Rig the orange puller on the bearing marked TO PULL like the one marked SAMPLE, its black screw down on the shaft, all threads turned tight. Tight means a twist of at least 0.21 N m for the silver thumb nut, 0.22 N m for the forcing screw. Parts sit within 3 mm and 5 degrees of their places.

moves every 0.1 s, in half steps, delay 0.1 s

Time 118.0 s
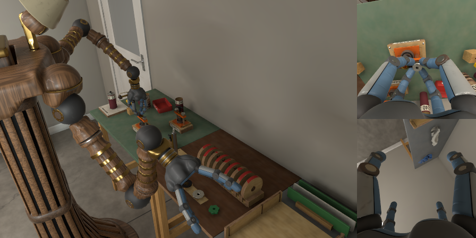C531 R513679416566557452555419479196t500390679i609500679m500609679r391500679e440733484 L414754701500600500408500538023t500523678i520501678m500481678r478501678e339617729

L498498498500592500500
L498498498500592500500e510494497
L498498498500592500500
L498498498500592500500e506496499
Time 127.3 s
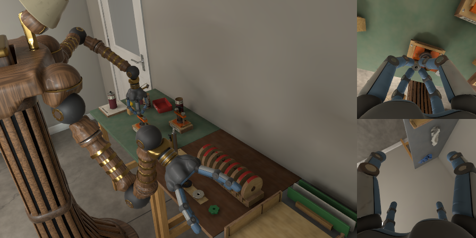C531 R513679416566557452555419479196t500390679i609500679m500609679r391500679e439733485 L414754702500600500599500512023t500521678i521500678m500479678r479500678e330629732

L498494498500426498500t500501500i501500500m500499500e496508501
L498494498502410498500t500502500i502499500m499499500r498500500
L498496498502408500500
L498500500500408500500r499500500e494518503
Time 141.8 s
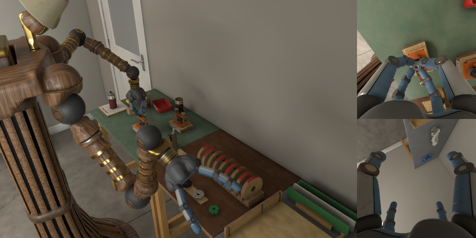C531 R513679416566557452555419479196t500390679i609500679m500609679r391500679e440733484 L414754701500600501558500581022t500522678i521501678m499479678r479500678e328632732

L498498500500596500500e512484498
L498498500500596500500
L498498498500578500500
L498498498500542500500e508492499
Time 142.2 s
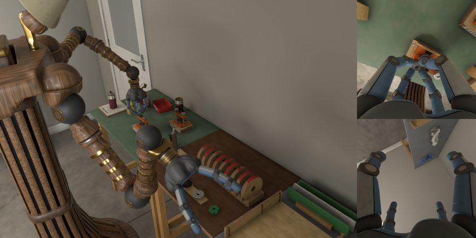C531 R513679416566557452555419479196t500390679i609500679m500609679r391500679e439733485 L414754701500600501599500517022t500522678i521501678m500479679r479500678e331628732

hold
Lt500494497i492501496m501508496r506500498
Lt500495497i494501496m501506496r504500498
Lt500497498i496500498m501504498r503500499
L500496498t500499500i499500500m500501500r501500500
L500494498500484500500t500501500i500499500m500499500r499500500
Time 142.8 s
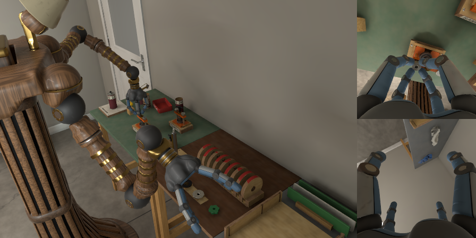C531 R513679416566557452555419479196t500390679i609500679m500609679r391500679e439733485 L413754701500600501599500512024t500522678i522501678m500479678r478500678e331627732

L498492498500448500500t500501500i501500500m500499500r499500500
L498494500500420498500t500502499i501500499m499499499r498500499e494510501
L496496501500410498500t500502500m499498500
L498498498500408500500i501500500r499500500
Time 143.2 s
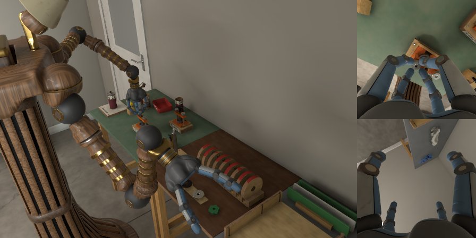C531 R513679416566557452555419479196t500390679i609500679m500609679r391500679e439733484 L414753701500600500589500546026t500524678i524501679m500477679r477500678e330628732

L498500498500408500500i502500500m500497500r499500500e496518502
L498500500500408500500t500501500r498500501
L498498500500408500500i502499500e494514503
Re500500502 L498500498500408500500r498500501
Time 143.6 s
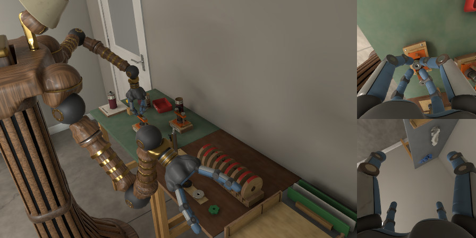C531 R513679416566557452555419479196t500390679i609500679m500609679r391500679e439733484 L413753701500600500537500593031t500525678i525501678m499475678r476500678e327632732

L498500500500408500500t500501501
L498498500500408500500e494522501
L498498500502408500500
L500500498502408500500e494520503
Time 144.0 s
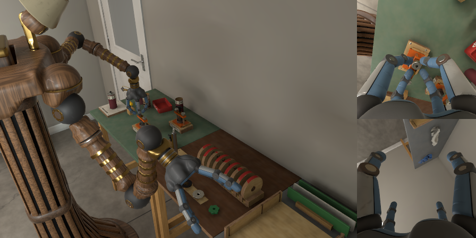C531 R513679416566557452555419479196t500390679i609500679m500609679r391500679e439733485 L413753702500600500459500591033t500526679i526500678m499474678r474500679e325637733

Re500500502 L500498498500410498500
L498500498500410498500e492524501
L496502499500408500500
L500496500500408500500e496516501
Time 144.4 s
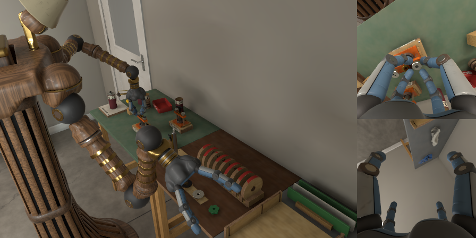C531 R513680416566557452555419479196t500390679i609500679m500609679r391500679e439733485 L413753701500600500414500550033t500526679i526500678m499474678r474500679e323641733

L500500498500406500500
L498498500500404500500
L498498500500404498500e490530497
Re500500502 L498500498500404498500
